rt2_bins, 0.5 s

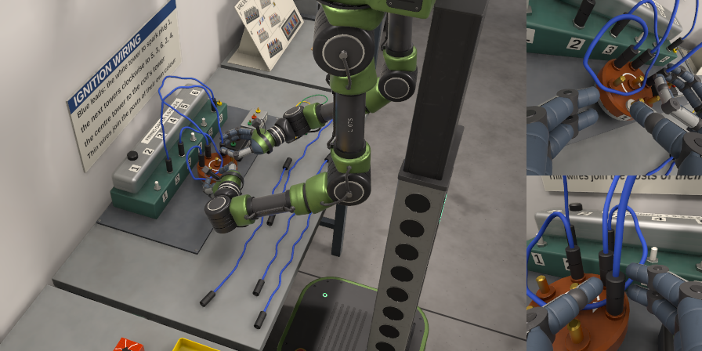R 490 -58 111, 94 29 -20, 31 -95 9, 22, tips 0 -19 144, 12 20 146, -12 19 147. L 444 101 130, 60 -62 -51, -37 -78 51, 29, tips 0 24 146, 12 -22 147, -12 -22 147. Base. Camera -192 1327 1420, 27 -68 -68, -93 -37 0

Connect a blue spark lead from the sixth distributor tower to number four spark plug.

0 120 126 145 128 128 128 197 128 128 128 128 128 128 128 127 128 103 121 120 180 142 84 197 128 128 128 128 128 128 128 128 128 128 128 128
